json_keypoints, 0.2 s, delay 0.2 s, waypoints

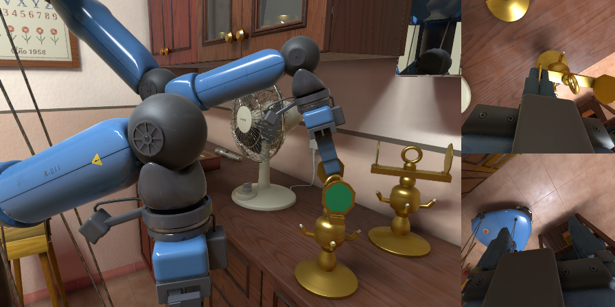R 384 -355 114, 8 -7 -99, 3 -100 7, 94. L 663 -83 215, 32 -11 -94, -32 -95 1, 6. Base. Camera 392 -633 389, 12 96 -25, 99 -12 0
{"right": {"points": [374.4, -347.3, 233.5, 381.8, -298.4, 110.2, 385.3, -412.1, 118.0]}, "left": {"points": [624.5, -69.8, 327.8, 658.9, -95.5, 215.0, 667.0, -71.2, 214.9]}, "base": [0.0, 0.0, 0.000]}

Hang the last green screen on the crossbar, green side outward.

{"right": {"points": [374.0, -347.7, 233.3, 382.1, -298.2, 110.3, 384.5, -411.9, 117.5]}, "left": {"points": [624.1, -70.8, 321.8, 659.8, -92.8, 208.9, 666.1, -73.9, 208.9]}, "base": [-0.2, 0.3, 0.000]}
